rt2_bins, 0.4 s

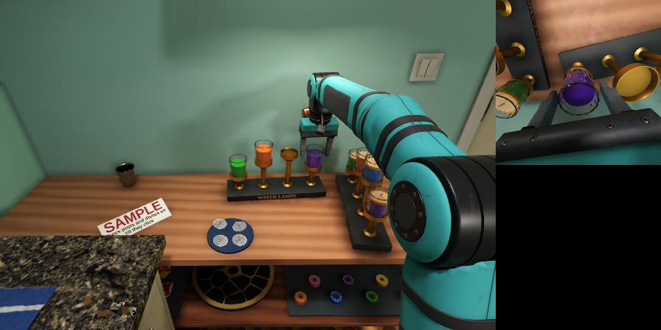R 840 -32 152, 9 -1 -100, 2 100 0, 72. Base. Camera 46 242 609, 85 -5 -53, -8 -100 -2

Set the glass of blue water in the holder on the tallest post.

0 126 129 133 128 128 128 88 128 128 128
